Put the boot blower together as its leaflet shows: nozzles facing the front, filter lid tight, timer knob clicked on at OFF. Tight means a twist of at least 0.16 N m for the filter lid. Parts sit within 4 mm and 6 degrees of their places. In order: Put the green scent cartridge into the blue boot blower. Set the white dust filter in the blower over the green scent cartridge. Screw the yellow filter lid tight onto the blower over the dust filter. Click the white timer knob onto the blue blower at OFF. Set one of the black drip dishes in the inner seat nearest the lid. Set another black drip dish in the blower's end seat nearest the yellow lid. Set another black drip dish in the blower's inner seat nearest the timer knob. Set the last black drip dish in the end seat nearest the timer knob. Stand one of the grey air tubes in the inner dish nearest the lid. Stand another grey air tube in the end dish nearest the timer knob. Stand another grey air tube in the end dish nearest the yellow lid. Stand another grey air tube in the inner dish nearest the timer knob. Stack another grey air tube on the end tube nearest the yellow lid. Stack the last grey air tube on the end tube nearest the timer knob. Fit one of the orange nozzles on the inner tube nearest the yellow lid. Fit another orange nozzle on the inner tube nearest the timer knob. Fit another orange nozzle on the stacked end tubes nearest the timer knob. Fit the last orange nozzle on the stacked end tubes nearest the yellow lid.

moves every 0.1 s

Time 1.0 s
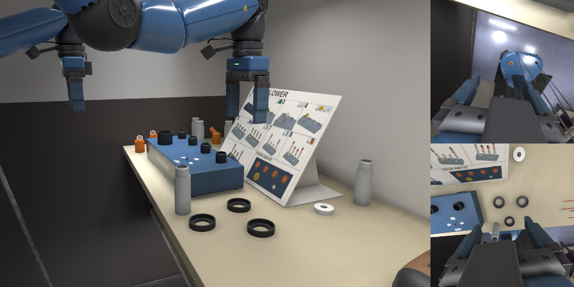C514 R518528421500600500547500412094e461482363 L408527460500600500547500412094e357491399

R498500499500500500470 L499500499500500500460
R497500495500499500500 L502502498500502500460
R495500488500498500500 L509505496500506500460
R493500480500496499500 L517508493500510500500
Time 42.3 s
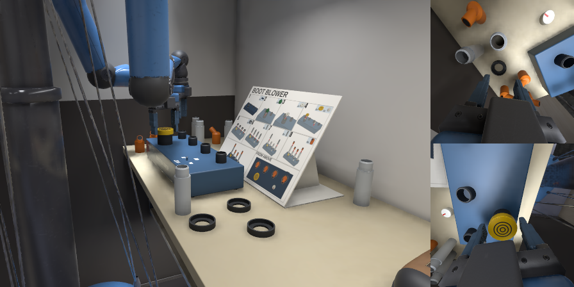C514 R458555515500600500432500426072e463511436 L466551575500600500472500404054e404506526

R500500500500445500500
R500500500500445500500
R500500500500446500500
R500499500500446499500
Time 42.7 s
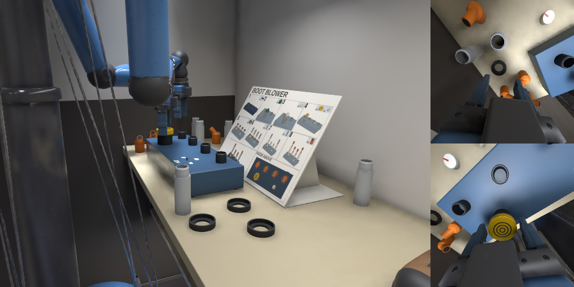C514 R458555515500600500509500400072e463511436 L466551575500600500472500404054e404506526

R500499500500445499500
R499500500500445500500
R500500500500445500500
R500500500500445500500
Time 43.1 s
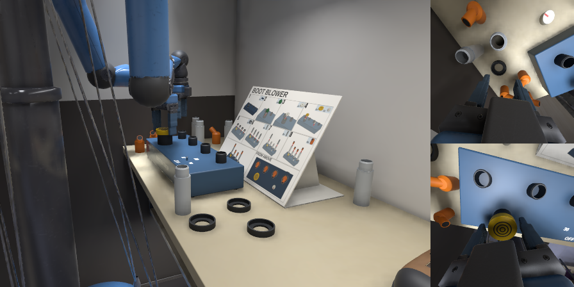C514 R458555515500600500580500440072e463511436 L466551575500600500472500404054e404506526

R500500500500445500500
R500499500500445500500
R500499500500446500500
R500500500500446500500
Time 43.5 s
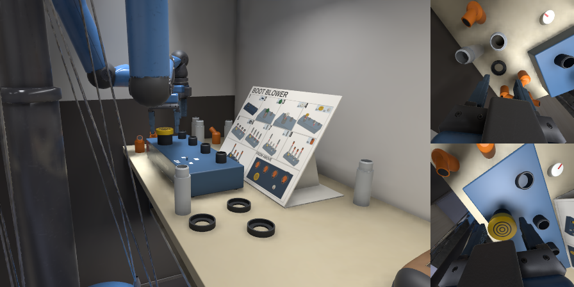C514 R458555515500600500598500520072e463511436 L466551575500600500472500404054e404506526

R500500499500445499500
R499500499500445499500
R499500500500445500500
R500499500500445500500
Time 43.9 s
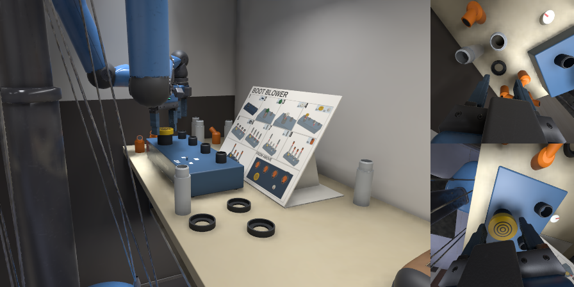C514 R458555515500600500551500586072e463511436 L466551575500600500472500404054e404506526

R500499500500446500500
R500500500500445500500
R500500500500445500500
R500500499500446500500
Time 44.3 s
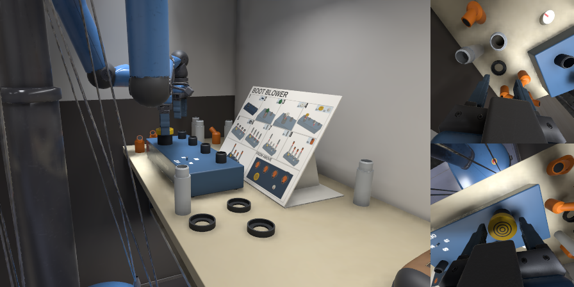C514 R458555515500600500470500595072e463511436 L466551575500600500472500404054e404506526

R500500499500445500500
R500499500500445500500
R500499500501446500500
R500500500501449500481
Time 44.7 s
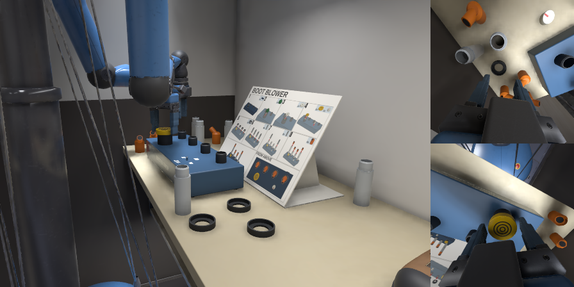C514 R458555515500600500409500542072e463511436 L466551575500600500472500404054e404506526

R500500500500468500500
R500500500500489500500
hold
hold
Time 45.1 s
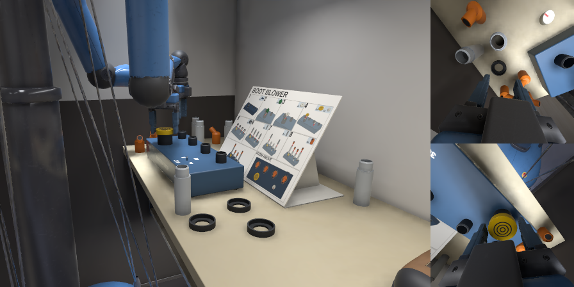C514 R458555515500600500401500515061e463511436 L466551575500600500472500404054e404506526

R500499500
R500499500500504500500
R500500500500523500500
R500501500500544500500
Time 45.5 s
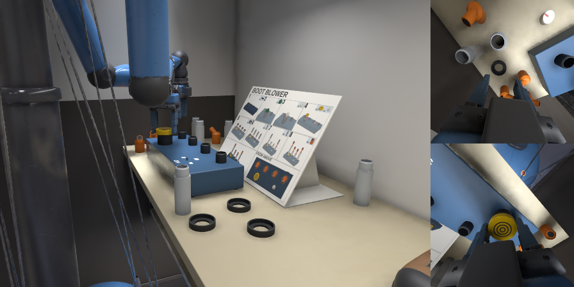C514 R458555515500600500404500529059e463511436 L466551575500600500472500404054e404506526

R500501500500553500500
R500501500500555500500
R500501500500555500500
R500501500500555500500
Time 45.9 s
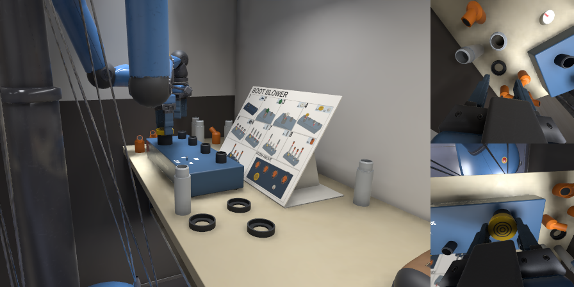C514 R458555515500600500457500590059e463511436 L465551575500600500472500404054e404506526

R500501500500555500500
R500501500500555501500
R501501500500554501500
R501501500500555500500
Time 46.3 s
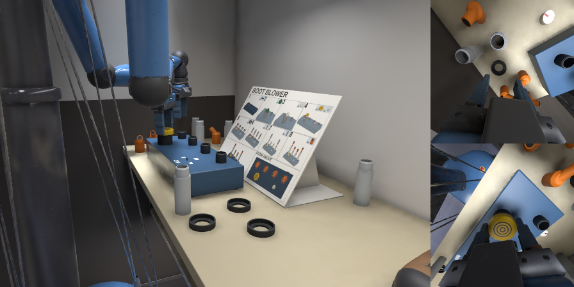C514 R458555515500600500538500593059e463511436 L465551575500600500472500404054e404506526

R501501500500555500500
R501501499500555500500
R501501499500555500500
R501501499499555500500
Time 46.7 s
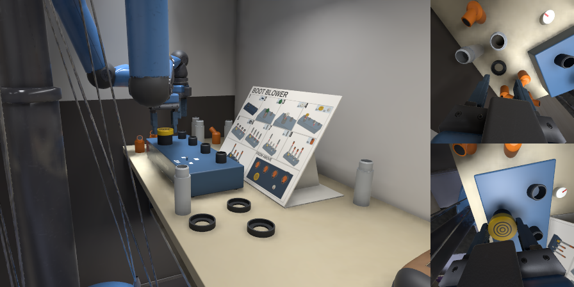C514 R458555515500600500594500534059e463511436 L465551575500600500472500404054e404506526

R500501499500555500500
R500501499500555500500
R500501499500555501500
R500501499500555501500
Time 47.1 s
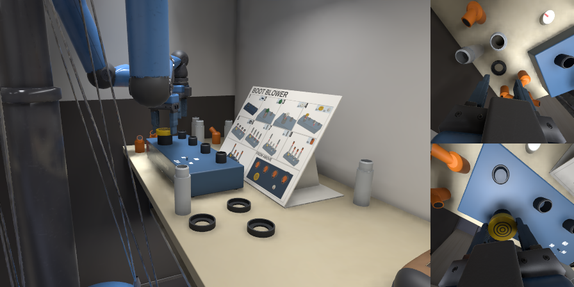C514 R458555515500600500593500462059e463511436 L466551575500600500472500404054e404506526

R500501499500555501500
R500501499500555501500
R500501499500554501500
R500501499500555501500
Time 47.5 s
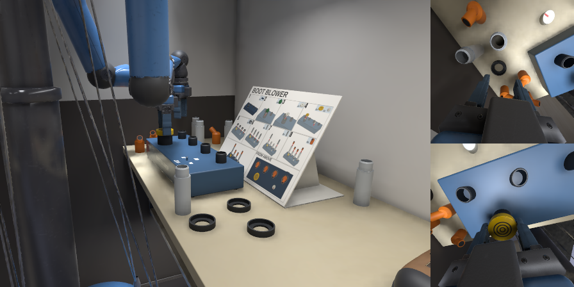C514 R458556515500600500524500403059e463511436 L466551575500600500472500404054e404506526

R500501499500555500500
R500501499500555500500
R500501499500555500500
R500501499500554500500
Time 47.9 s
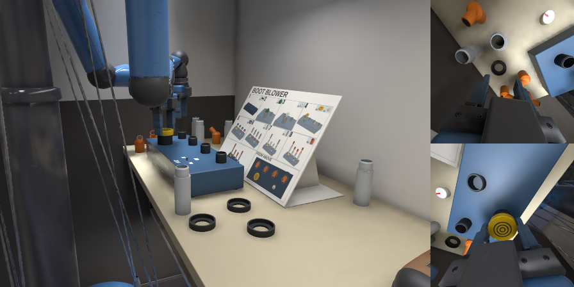C514 R458556515500600500444500417059e463511436 L466551575500600500472500404054e404506526

R500501499500555500500
R500501500500551500500
R500501500500532500500
hold
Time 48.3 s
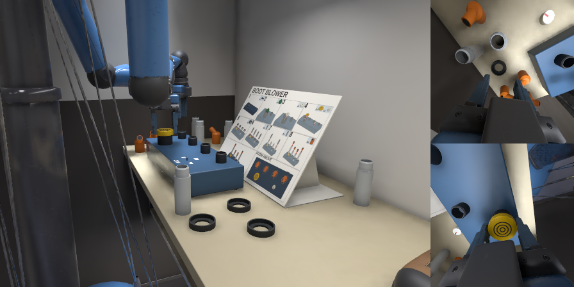C514 R458556515500600500404500472059e463511436 L465551575500600500472500404054e404506526

hold
hold
R500500500500500500513
hold
hold
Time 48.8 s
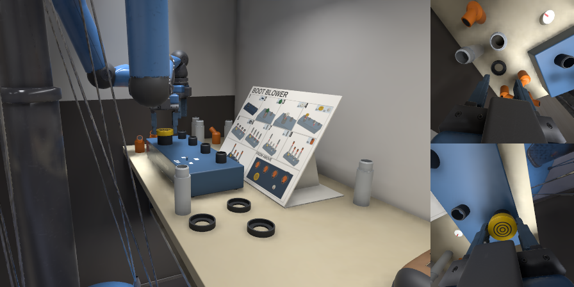C514 R458556515500600500404500473059e463511436 L466551575500600500472500404054e404506526

hold
hold
hold
R500500500500487500500
R500500500500465500500
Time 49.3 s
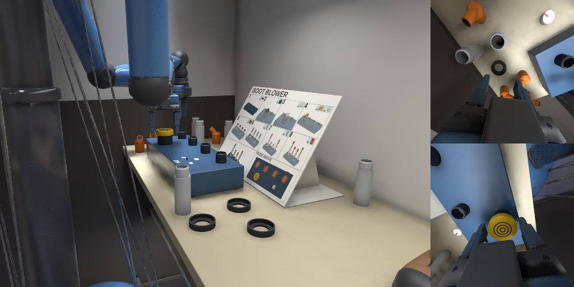C514 R458556514500600500406500466072e463511436 L466551575500600500472500404054e404506526

R500500500501450500500
R500500500501446500500
R500500500500446500500
R500499500500446500500
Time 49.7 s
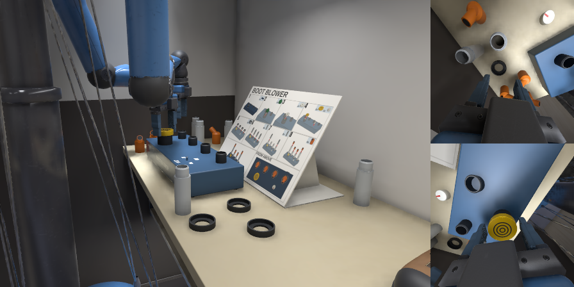C514 R458556515500600500458500409072e463511436 L466551575500600500472500404054e404506526

R500499500500445500500
R500500500500445499500
R500500500500445499500
R500500500500445500500
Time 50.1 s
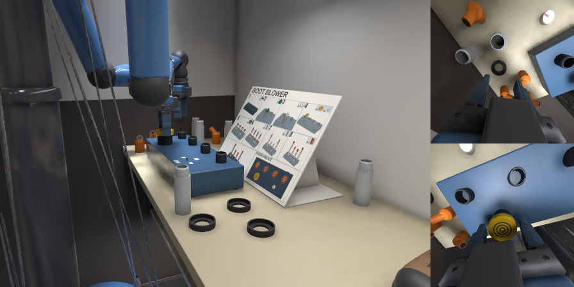C514 R458556515500600500540500408072e463511436 L466551575500600500472500404054e404506526

R500499500500445500500
R500499500500445500500
R499500500500445500500
R499500500500446500500
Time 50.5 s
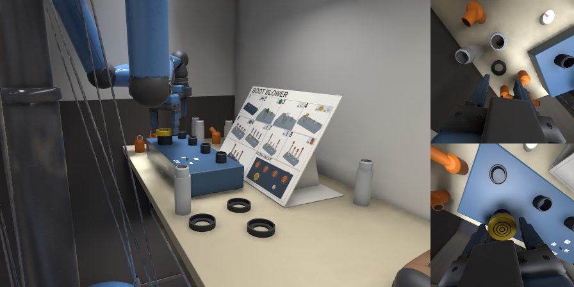C514 R458556515500600500595500468072e463511436 L466551575500600500472500404054e404506526

R500500500500445500500
R500500500500445500500
R500500500500445500500
R500499499500445500500
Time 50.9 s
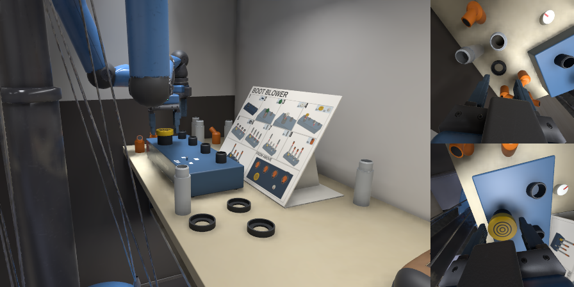C514 R458556515499600500587500549072e463511436 L466551575500600500472500404054e404506526

R500499499500445499500
R500500500500446499500
R500500500500446500500
R500500500500445500500
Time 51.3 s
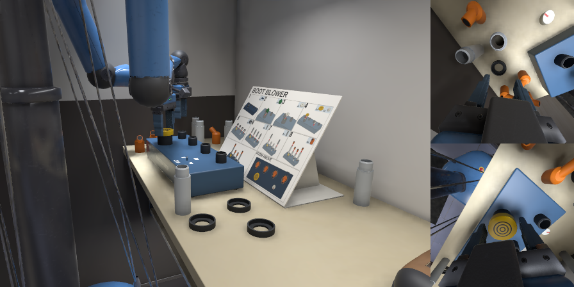C514 R458556515500600500532500595072e463511436 L466551575500600500472500404054e404506526

R500499500500445500500
R500499500500445500500
R500500500500445500500
R500500499500445500500
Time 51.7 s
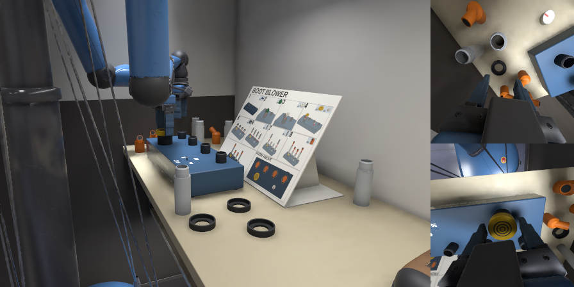C514 R458556515500600500442500582072e463511436 L466551575500600500472500404054e404506526

R500500499500445500500
R500500500500445500500
R500500500500458500482
R499499500500480500500
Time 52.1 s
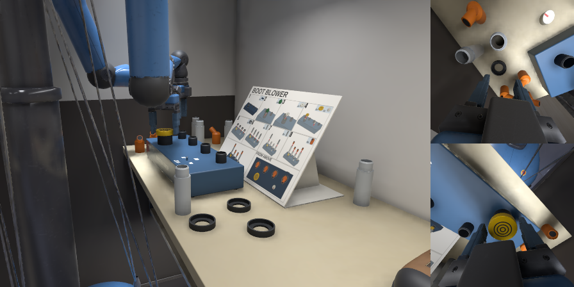C514 R458556515500600500402500519072e463511436 L466551575500600500472500404054e404506526

hold
hold
hold
R500500500
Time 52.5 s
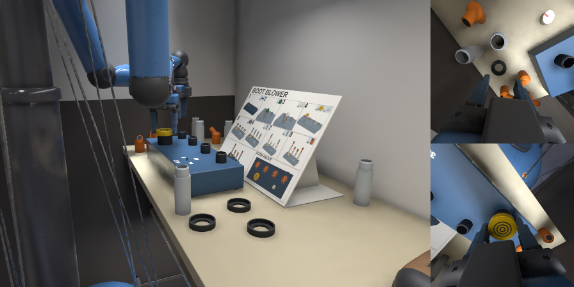C514 R458555515500600500401500515059e463511436 L466551575500600500472500404054e404506526

R500500500500513500500
R500501500500535500500
R500501500500550500500
R500501500500554500500
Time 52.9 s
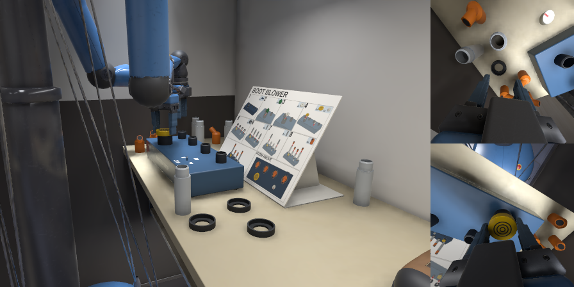C514 R458556515500600500417500556059e463511436 L465551575500600500472500404054e404506526

R500501500500555500500
R500501500500555500500
R500501500500555500500
R500501500500555500500
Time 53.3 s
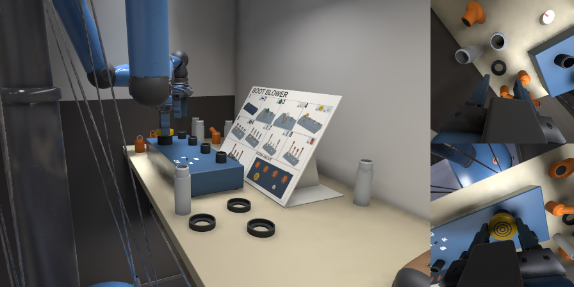C514 R458556515500600500487500599059e463511436 L466551575500600500472500404054e404506526

R500501500500555500500
R500501499500555500500
R500501499500555500500
R500501499500555500500
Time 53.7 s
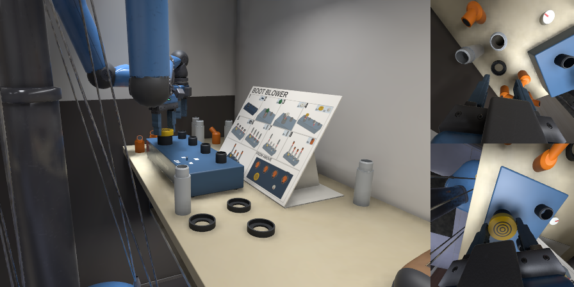C514 R458556515500600500565500576059e463511436 L466551575500600500472500404054e404506526

R500501499500555500500
R500501499500554500500
R500501499500555500500
R500501499500555500500
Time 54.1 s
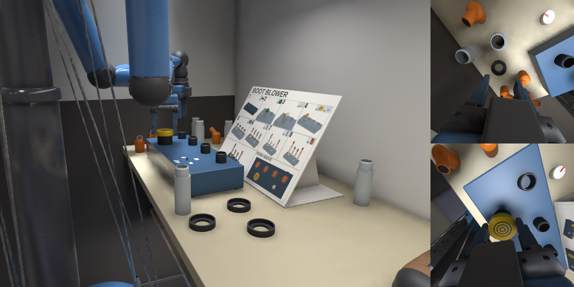C514 R458556515500600500600500503059e463511436 L466551575500600500472500404054e404506526

R500501499500555500500
R500502499500555500500
R500502499500555500500
R500502499500555500500
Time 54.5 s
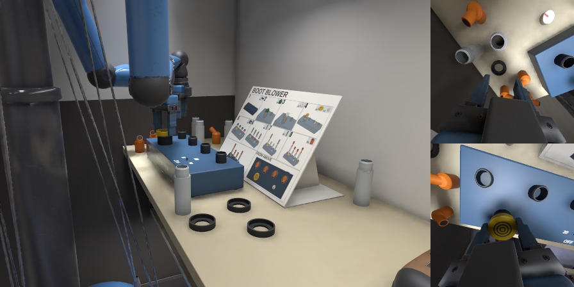C514 R458556515500600500569500428059e463511436 L466551575500600500472500404054e404506526

R500502499500555500500
R500502499500554500500
R500502499500554501500
R500502499500555501500
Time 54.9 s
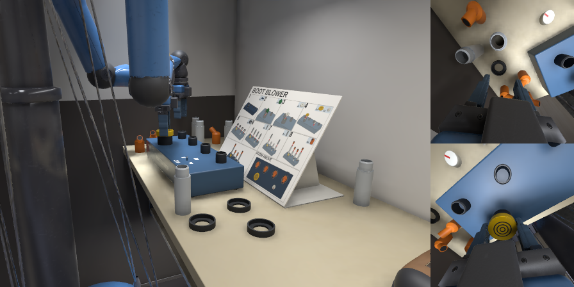C514 R458556515500600500493500400059e463511436 L466551575500600500472500404054e404506526

R500502499500555500500
R500502499500555500500
R500502500500555500500
R500502500500555500500
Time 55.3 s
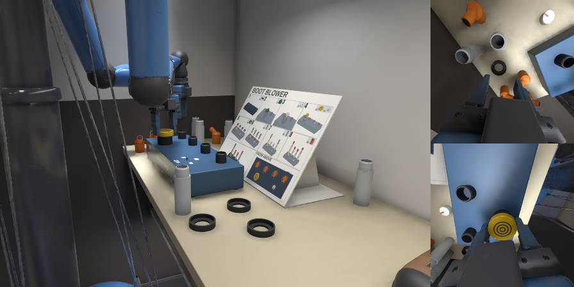C514 R458556515500600500428500431059e463511436 L466551575500600500472500404054e404506526

R500501500500542500500
R500501500500520500500
hold
hold
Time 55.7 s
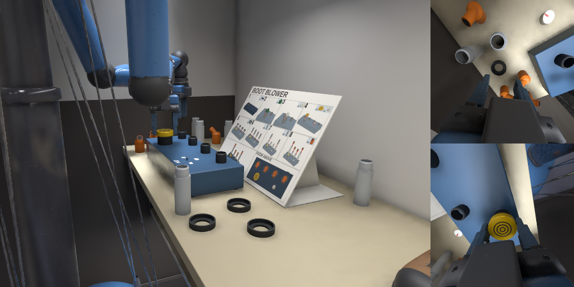C514 R458556515500600500404500473059e463511436 L466551575500600500472500404054e404506526

R500501500500500500513
hold
hold
hold
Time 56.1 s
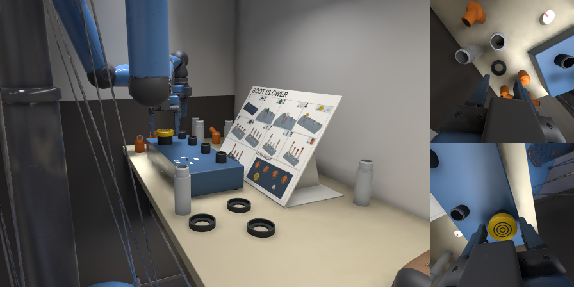C514 R458557515500600500404500473072e463511436 L466551575500600500472500404054e404506526

R500500500500496500500
R500500500500479500500
R500499500500461500500
R500499500500453500500
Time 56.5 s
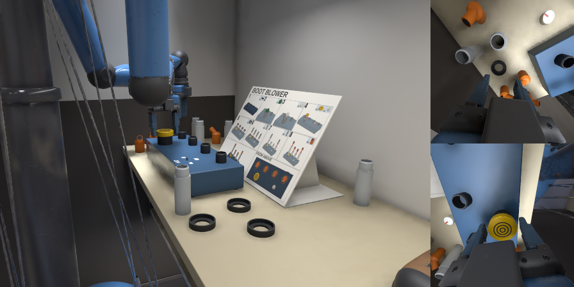C514 R458556514500600500422500438072e463511436 L466551575500600500472500404054e404506526

R500499500500451500500
R500499500500451500500
R500499500500451500500
R500499500500452500500
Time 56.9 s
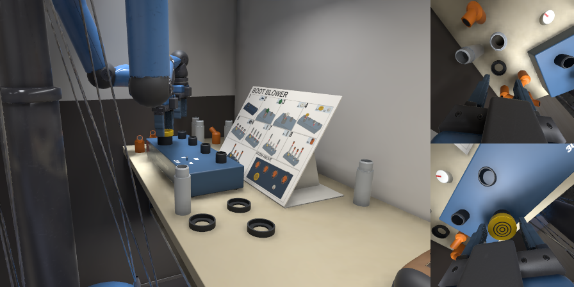C514 R458556514500600500485500401072e463511436 L466551575500600500472500404054e404506526

R500499500500452500500
R500500500500452500500
R500500500500451500500
R500499500500451500500
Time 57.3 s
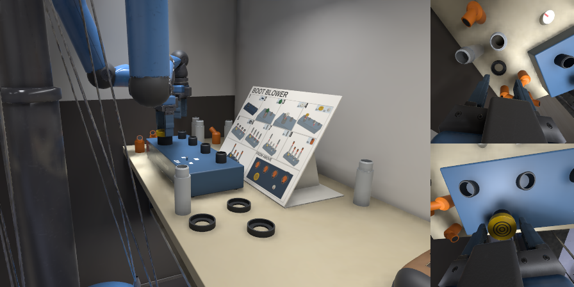C514 R458556515500600500556500417072e463511436 L466551575500600500472500404054e404506526

R500499500500455500482
R500500500500472500500
hold
R499500500500499500500
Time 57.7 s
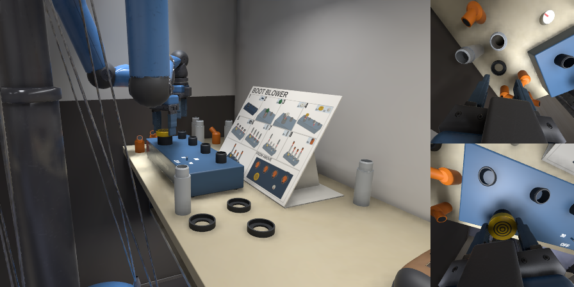C514 R458556515500600500581500441059e463511436 L465551575500600500472500404054e404506526

hold
hold
R500500499500504500500
R500500499500522500500
R500501499500542500500
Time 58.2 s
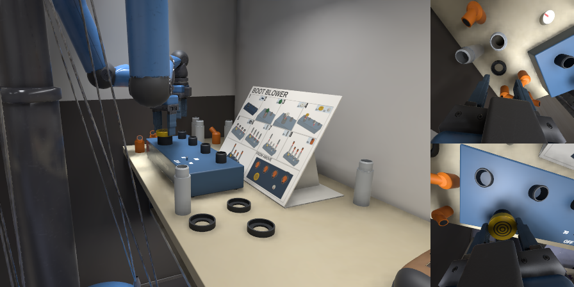C514 R458556515500600500571500430058e463511436 L466551575500600500472500404054e404506526

R500501499500550500500
R500501499500551500500
R500501499500552500500
R500501499500552500500
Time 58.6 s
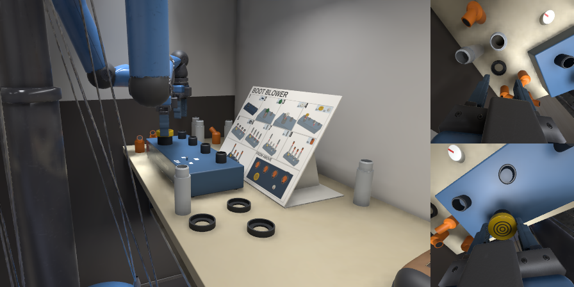C514 R458556515500600501502501400058e463511436 L466551575500600500472500404054e404506526

R500501499500552500500
R500501499500549500500
R500501499500531500500
R500501499500512500500
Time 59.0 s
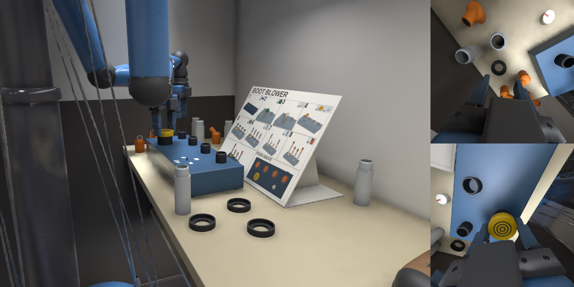C514 R458556515500600500444500417060e463511436 L465551575500600500472500404054e404506526

hold
hold
R500500499500517500500
R500500499500534500500
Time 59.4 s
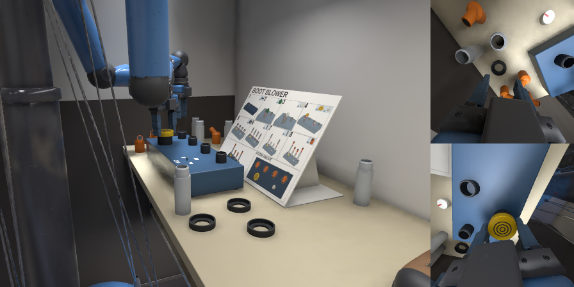C514 R458556515500600500433500426059e463511436 L466551575500600500472500404054e404506526

R500500499500540501500
R500500499500539501500
R500500500500526500500
hold
